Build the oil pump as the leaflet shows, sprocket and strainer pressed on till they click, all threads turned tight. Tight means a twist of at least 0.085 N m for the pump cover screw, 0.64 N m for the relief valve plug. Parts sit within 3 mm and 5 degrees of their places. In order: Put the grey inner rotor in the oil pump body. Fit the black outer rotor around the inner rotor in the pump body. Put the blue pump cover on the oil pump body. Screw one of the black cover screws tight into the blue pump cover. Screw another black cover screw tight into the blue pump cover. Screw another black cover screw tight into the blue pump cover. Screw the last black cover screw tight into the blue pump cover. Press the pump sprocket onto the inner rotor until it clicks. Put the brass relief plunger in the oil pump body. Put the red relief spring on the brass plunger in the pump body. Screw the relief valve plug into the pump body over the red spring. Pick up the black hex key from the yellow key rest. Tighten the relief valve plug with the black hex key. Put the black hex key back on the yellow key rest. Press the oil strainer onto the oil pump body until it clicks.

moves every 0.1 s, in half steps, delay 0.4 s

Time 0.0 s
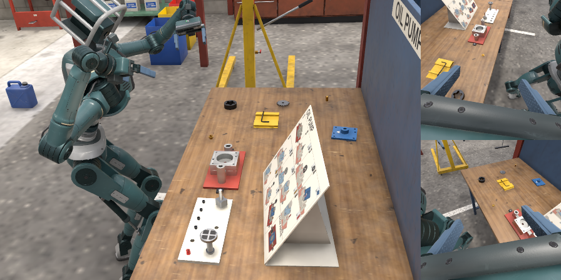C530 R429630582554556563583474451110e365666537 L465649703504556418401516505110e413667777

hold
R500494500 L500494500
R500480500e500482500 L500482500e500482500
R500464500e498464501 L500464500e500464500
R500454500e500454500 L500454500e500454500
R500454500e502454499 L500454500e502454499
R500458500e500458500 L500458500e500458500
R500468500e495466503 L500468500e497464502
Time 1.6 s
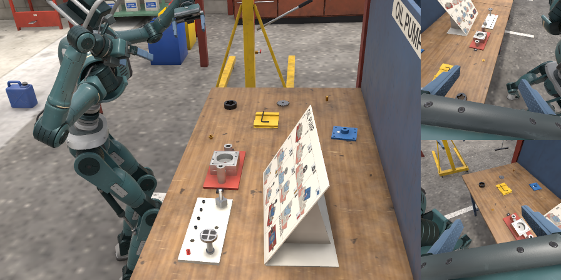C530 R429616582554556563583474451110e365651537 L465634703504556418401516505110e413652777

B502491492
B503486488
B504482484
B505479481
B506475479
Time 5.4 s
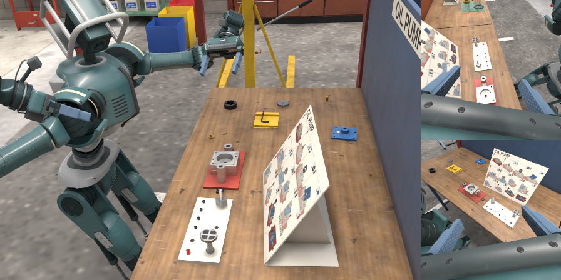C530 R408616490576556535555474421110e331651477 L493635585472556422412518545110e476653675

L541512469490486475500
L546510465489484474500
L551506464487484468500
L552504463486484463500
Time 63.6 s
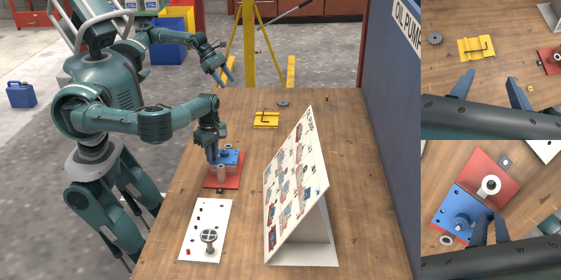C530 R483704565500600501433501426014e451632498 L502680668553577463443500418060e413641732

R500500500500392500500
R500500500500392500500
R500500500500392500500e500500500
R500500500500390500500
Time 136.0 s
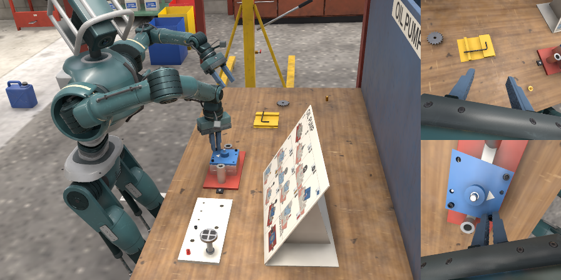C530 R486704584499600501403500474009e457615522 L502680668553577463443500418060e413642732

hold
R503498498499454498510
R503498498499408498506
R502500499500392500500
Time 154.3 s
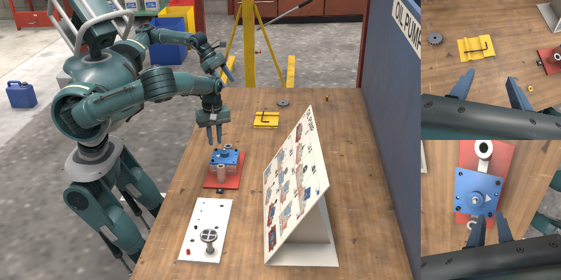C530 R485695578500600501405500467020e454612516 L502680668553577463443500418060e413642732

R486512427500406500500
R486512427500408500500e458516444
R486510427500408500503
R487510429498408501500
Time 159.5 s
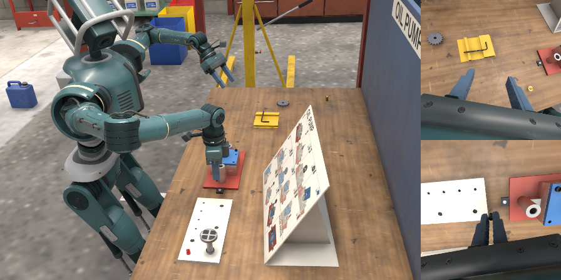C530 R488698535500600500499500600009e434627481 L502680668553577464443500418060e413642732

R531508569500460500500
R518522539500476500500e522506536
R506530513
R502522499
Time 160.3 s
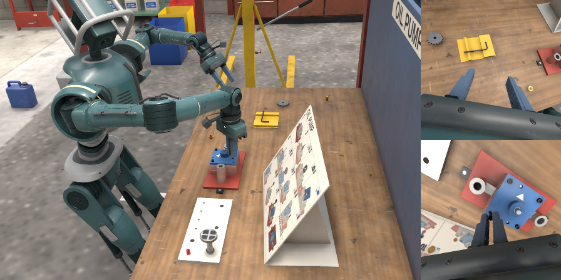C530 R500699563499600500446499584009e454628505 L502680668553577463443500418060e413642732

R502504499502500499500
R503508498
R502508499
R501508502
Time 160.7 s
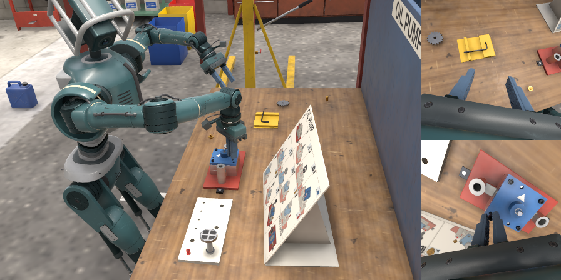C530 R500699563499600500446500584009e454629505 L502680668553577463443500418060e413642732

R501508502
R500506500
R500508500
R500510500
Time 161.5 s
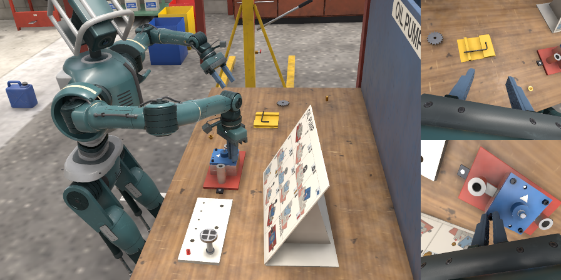C530 R501702562500600501446499584009e454630505 L502680668553577463443500418060e413642732

R500504500500548500500
R499504498499596498500
R499504498500612500500
R499502498500614500500e500488503
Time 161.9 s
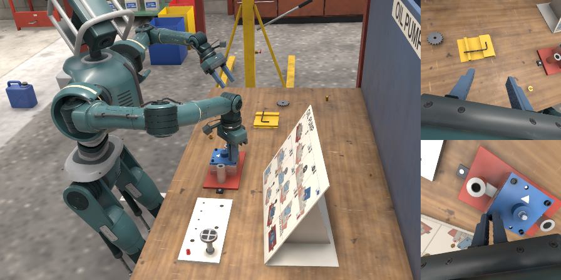C530 R501703562500600501446499584009e455631505 L502680668553577463443500418060e413642732

R499502498500616500500
R500502500500616500500
R500502500500614500500e499484506
R499502498500612500500
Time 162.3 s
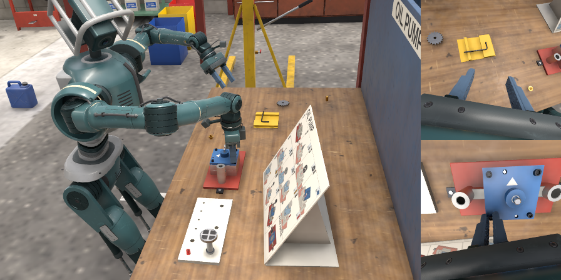C530 R501704562500600501510499599009e454630505 L502680668553577463443500418060e413642732

R499502498500614500500
R499502498500614500500
R499502498500614500500e499480508
R499502498500612500500
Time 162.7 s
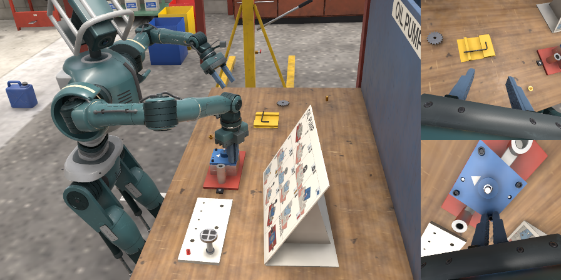C530 R501704563500600501583499556009e455627506 L502680668553577463443500418060e413642732

R499502498500614500500
R499502498500614500500
R499502498500614500500
R499502498500614500500e499478513
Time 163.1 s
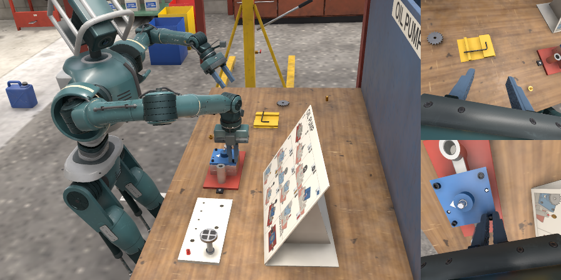C530 R501704563500600501596500473009e454624507 L502680668553577463443500418060e413642732

R499502498500614500500
R499502498500614500500
R499502498500614500500
R499502498501614502500e500492507
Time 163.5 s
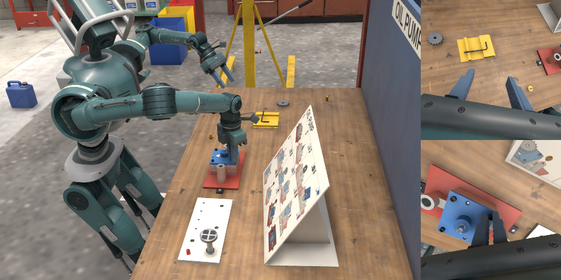C530 R501704563501600501542501409009e454621509 L502680668553577463443500418060e413642732

R499502498501614502500
R499502498498614501500e501500502
R499502498498614501500
R500502497501614502500
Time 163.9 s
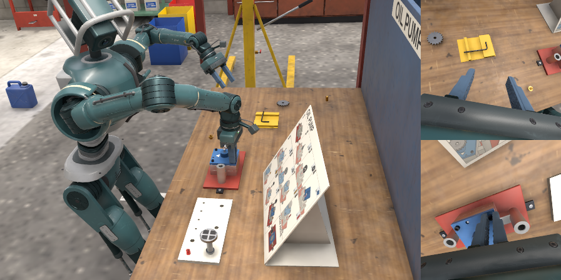C530 R501704563501600501458501409009e454617512 L502680668553577463443500418060e413642732

R500502497500614500500
R500502497500604500500
R500500497500566500500
R500500497498524501500
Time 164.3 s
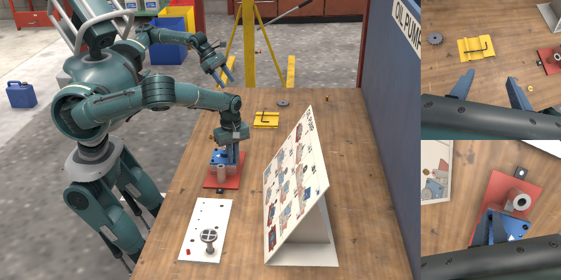C530 R501704563501600501403501474009e454616513 L502680668553577463443500418060e413642732

hold
R500500497500500500500
hold
R500500497500492500510
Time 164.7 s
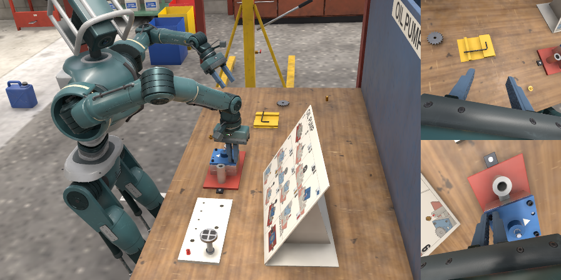C530 R501704563501600501406500534009e454612515 L502680668553577463443500418060e413642732

R500502497500450500506
R500500500500406500500
R501500502499390498500
R501500502499388498500
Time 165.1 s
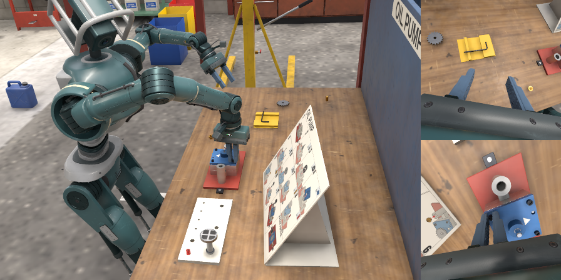C530 R501704563500600501406500534009e454612516 L502680668553577463443500418060e413642732

R498500501500386500500
R500500500500384500500
R500500500500384500500
R500500500500386500500
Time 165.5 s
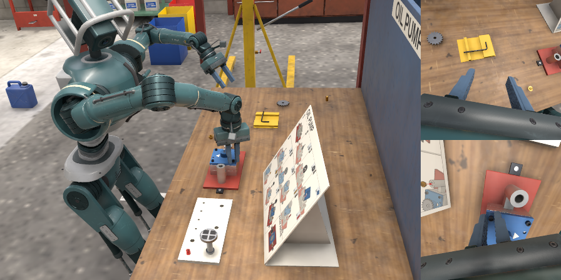C530 R501704562501600501405501468015e454616512 L502680668553577463443500418060e413642732

R500500500499386498500
R500502500499386498500
R501500502500386500500e502514496
R500500500500386500500
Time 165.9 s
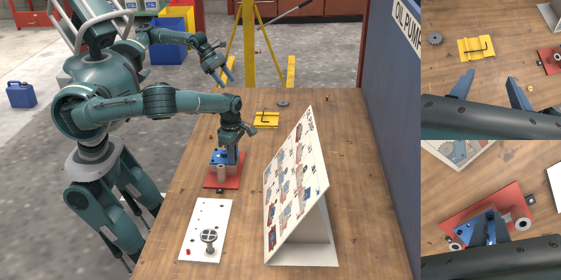C530 R500704562500600501464501407015e454621509 L502680668553577463443500418060e413642732

R500500500500386500500
R498500501500388500500
R500500500500386500500e500508497
R500500500500386500500
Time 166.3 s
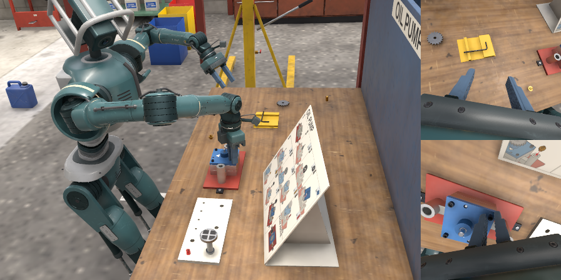C530 R501704562500600501549501413015e454625507 L502680668553577463443500418060e413642732

R500502500500386500500
R500502500500386500500
R500500500499386498500
R500500500500388500500
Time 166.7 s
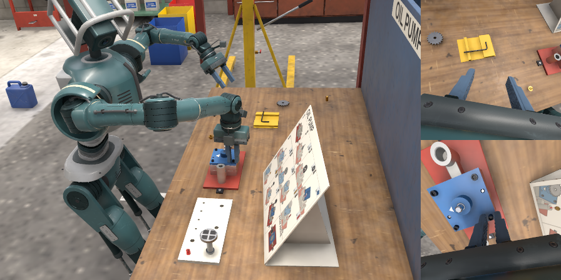C530 R501704562500600501598500481015e454627506 L502680668553577463443500418060e413642732

R500500500498384501500e500504500
R500500500500384500500
R501500502500386500500
R500500500500400500485
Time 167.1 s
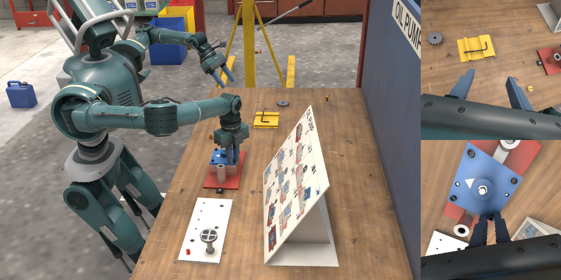C530 R500704562501600501579499562015e454630505 L502680668553577463443500418060e413642732

R500500500500486500500
R500500500500572500500e500488503
R500500500500608500500
R500500500500616500500
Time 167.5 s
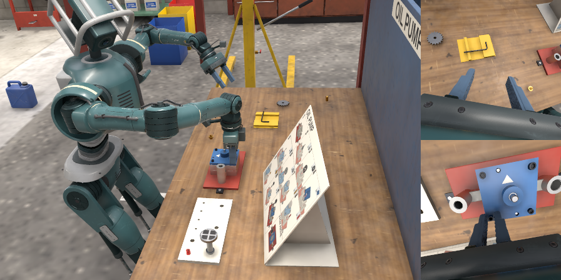C530 R501704562500600501504499600015e454632504 L502680668553577463443500418060e413642732

R500500500500618500500
R500500500500616500500
R499500498500618500500e501488504
R499500498500616500500
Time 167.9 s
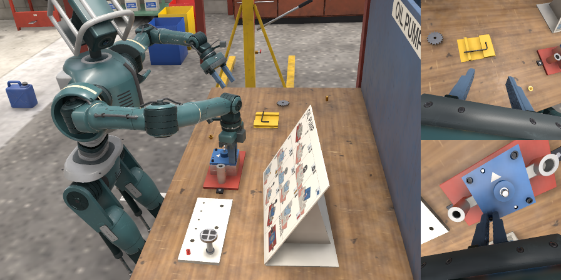C530 R501704563500600501551499586008e454631505 L502680668553577463443500418060e413642732

R499500498500618500500
R499500498500618500500e500484507
R499500498500616500500
R499500498500616500500
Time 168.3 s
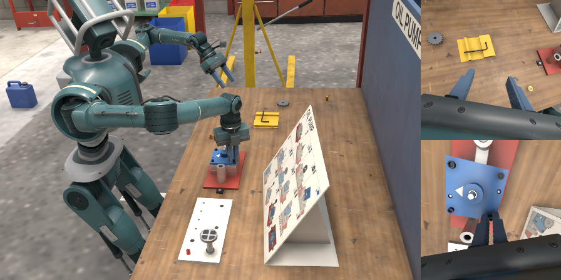C530 R501704563501600501599499514008e454629505 L502680668553577463443500418060e413642732

R499500498500618500500e500484507
R499500498500618500500
R499498498500616500500
R499498498501616502500e499480508
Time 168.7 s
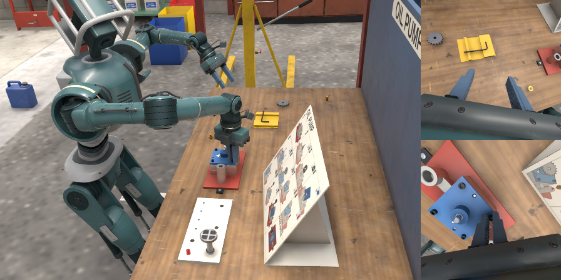C530 R501704563501600501574500432008e455627506 L502680668553577463443500418060e413642732

R499498498501616502500
R499498498500616500500
R499498498500616500500
R499498498500618500500
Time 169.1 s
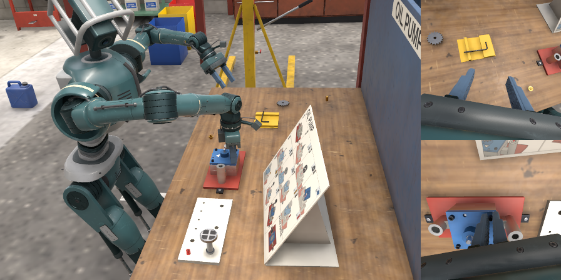C530 R501704563501600501493501400008e455623508 L502680668553577463443500418060e413642732

R499498498500616500500e498474518
R499498498500616500500
R499498498500616500500
R499498498500610500500
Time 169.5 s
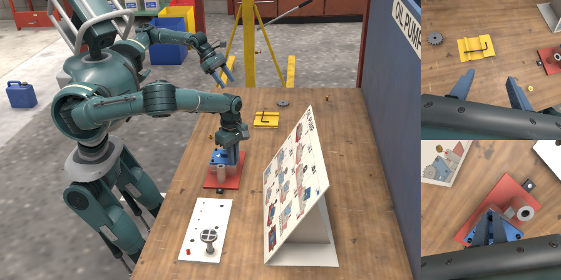C530 R501704563500600501418501443008e454619510 L502680668553577463443500418060e413642732

R499498498500566500500
R502498499500524500500
hold
hold
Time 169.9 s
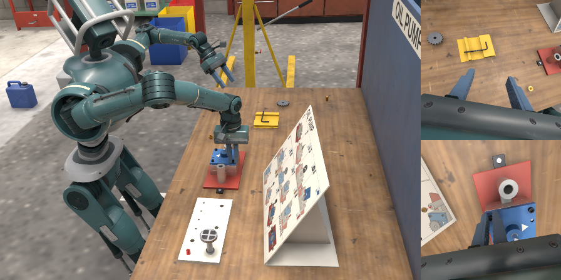C530 R501705563501600501404500527008e454614514 L502680668553577463443500418060e413642732

R500498500500454500510
R500498500500408500506
R499500498500390500500
R500500500500390500500
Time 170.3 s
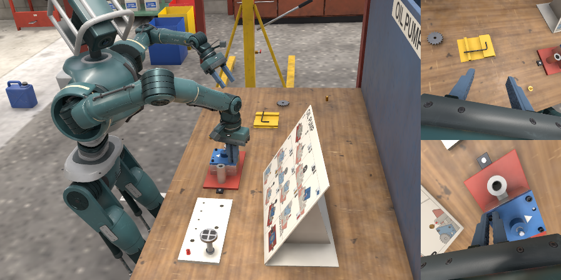C530 R500705563501600501411500545008e454613515 L502680668553577463443500418060e413642732

R500500500498392501500
R500500500500394500500
R500500500500392500500e500514490
R498502501500392500500
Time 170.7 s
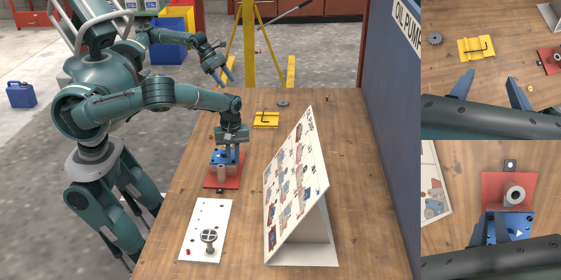C530 R500704562500600501402501481014e454616512 L502680668553577463443500418060e413642732

R501500502499392498500
R500500500500392500500
R500500500500392500500
R500500500500392500500
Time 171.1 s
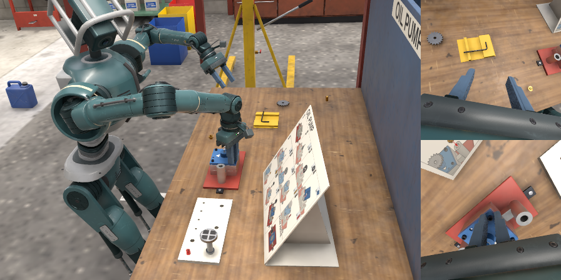C530 R500704562500600501446501416014e454620509 L502680668553577463443500418060e413642732

R498500501500392500500e499508496
R500500500500392500500
R500500500500392500500
R500502500500394500500
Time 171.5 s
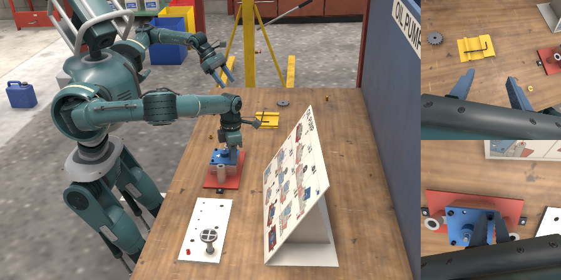C530 R501704562500600501526501403014e454624507 L502680668553577463443500418060e413642732

R500502500500392500500
R500500500500392500500
R500500500500390500500e500508497
R500500500500392500500
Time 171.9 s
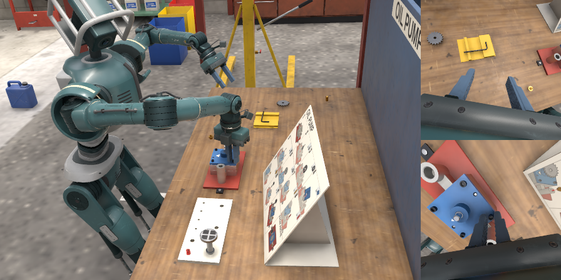C530 R500704562500600501588500453014e454627506 L502680668553577463443500418060e413642732

R500500500500394500500
R500500500500394500500
R500500500500390500500e500502500
R501500502500392500500
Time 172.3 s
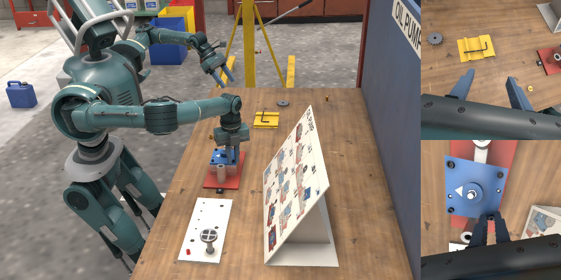C530 R501704562500600501594499533014e454630505 L502680668553577463443500418060e413642732

R501500502499392498500
R500500500500408500486
R499500498498488501500
R500500500500572500500
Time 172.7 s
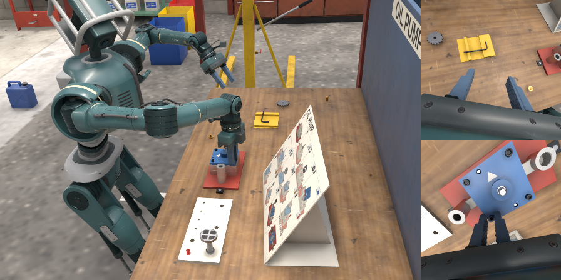C530 R500704562500600501540499592014e454631504 L502680668553577463443500418060e413642732

R500500500500610500500
R500500500500616500500e501486504
R500500500500616500500
R499500498500616500500
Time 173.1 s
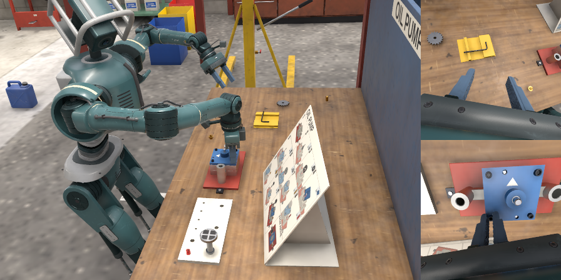C530 R501704562500600501509499600008e454633504 L502680668553577463443500418060e413642732

R499500498500616500500
R499500498500618500500e499482506
R499500498500618500500
R499500498500616500500
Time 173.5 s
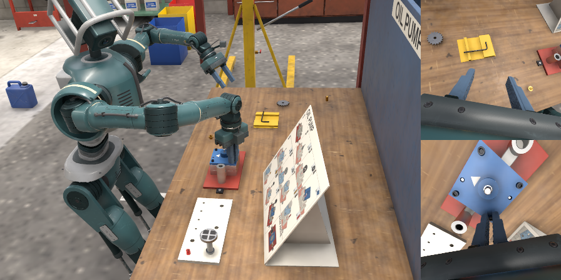C530 R501704563500600501582499557008e455631505 L502680668553577463443500418060e413642732

R499500498500618500500
R499500498500618500500
R499500498500616500500e500484507
R499498498500616500500
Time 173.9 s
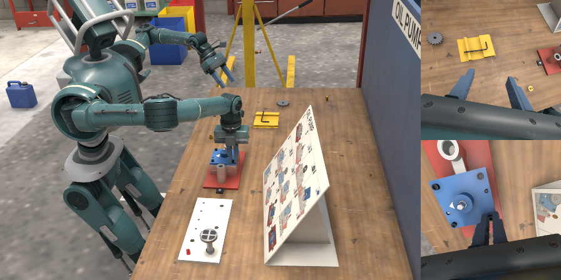C530 R501704563500600501596500472008e455628506 L502680668553577463443500418060e413642732

R499498498500616500500
R499498498500616500500e499480508
R499498498500618500500
R499498498500616500500
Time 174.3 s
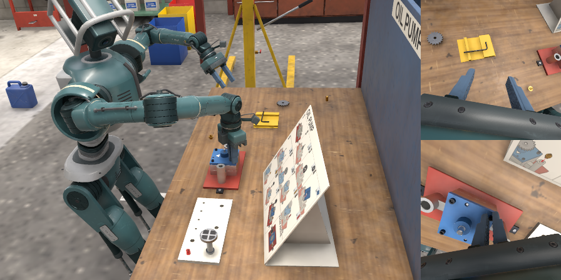C530 R501704563501600501538501407008e455625507 L502680668553577463443500418060e413642732

R499498498500616500500
R499498498500616500500e498476514
R499498498500614500500
R499498498500616500500
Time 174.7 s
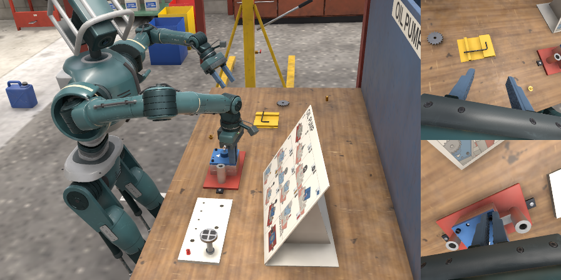C530 R501704563501600501451501413008e454622509 L502680668553577463443500418060e413642732

R499498498500616500500
R499496498500608500500
R499496498500568500500
R499496498500524500500
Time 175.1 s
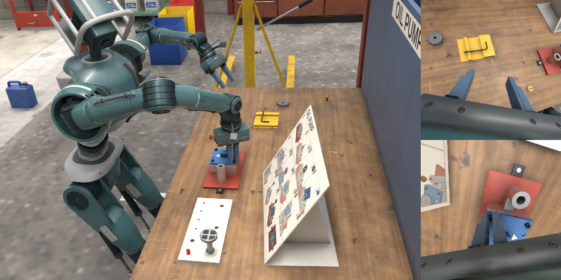C530 R501705563501600501402501482008e454617512 L502680668553577463443500418060e413642732

hold
hold
R500500500500500500500
hold
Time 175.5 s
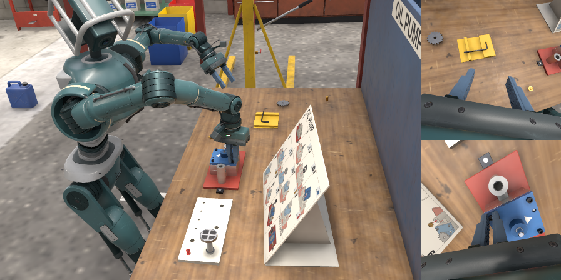C530 R501705563501600501410500544008e454614514 L502680668553577463443500418060e413642732

hold
hold
R499498498500452500510
R499498498500408500506
R500498500500392500500
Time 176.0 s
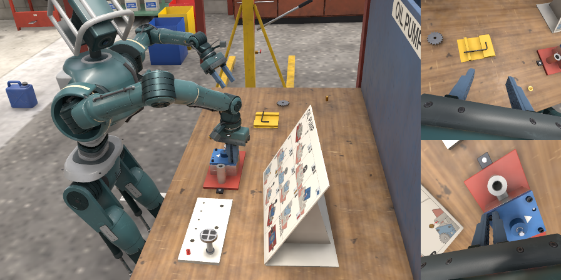C530 R501705563501600501410500545008e454614514 L502680668553577463443500418060e413642732

R501500502500392500500
R501500502500394500500
R500500500498392501500
R500500500500390500500
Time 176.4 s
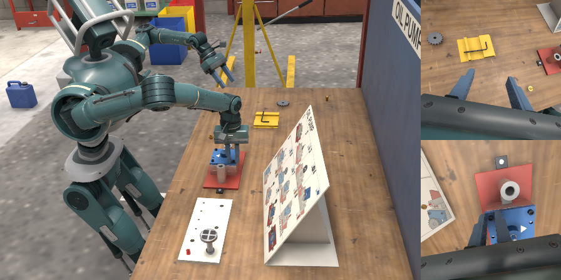C530 R500704562501600501400501501014e454616512 L502680668553577463443500418060e413642732

R500500500500392500500
R499502498499392498500e500510493
R500500500500394500500
R500500500500392500500
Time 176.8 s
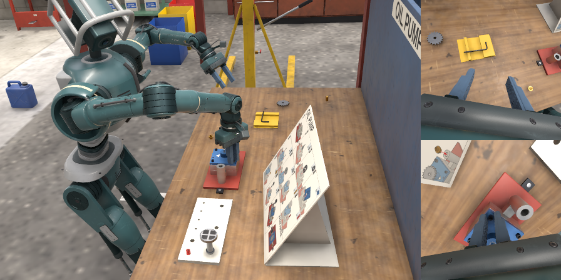C530 R501704562500600501431501427014e454621510 L502680668553577463443500418060e413642732

R500502500500392500500
R500500500500392500500
R500500500500394500500
R500500500500392500500e500508497
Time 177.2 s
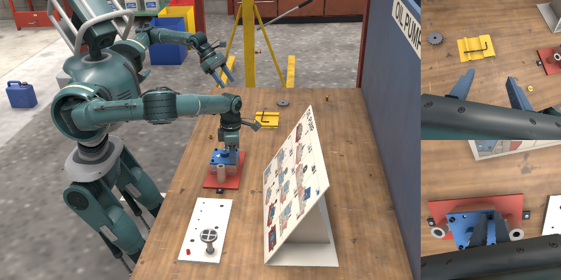C530 R501704562500600501506501400014e454624508 L502680668553577463443500418060e413642732

R501500502500392500500
R498500501500392500500
R498500501500392500500
R500500500500392500500
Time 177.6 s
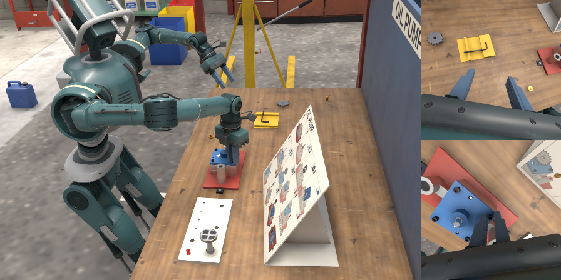C530 R501704562500600501577500437014e454627506 L502680668553577463443500418060e413642732

R500500500500394500500
R500500500500392500500e500502500
R500500500500392500500
R500500500500392500500
